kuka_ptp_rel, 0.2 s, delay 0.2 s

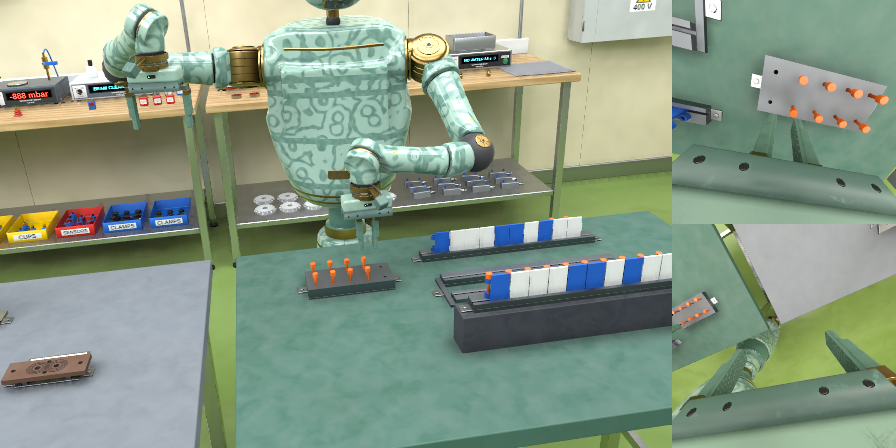R joints 108 71 -77 110 -136 148 162, 383 -370 1239, 0 0 -100, 0 -100 0, 110. L joints 54 22 -68 102 98 -126 125, 405 77 938, 1 1 -100, 20 -98 -1, 22. Torso joints 413. Camera 1748 113 1590, -91 -7 -41, -6 100 -6

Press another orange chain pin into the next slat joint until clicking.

R: PTP_REL {A1 -0.20, A2 0.05, A3 0.05, A4 0.01, A5 0.05, A6 -0.19, A7 0.08}
L: PTP_REL {A1 0.13, A2 -0.31, A3 -0.21, A4 -0.40, A5 0.11, A6 -0.22, A7 0.21}
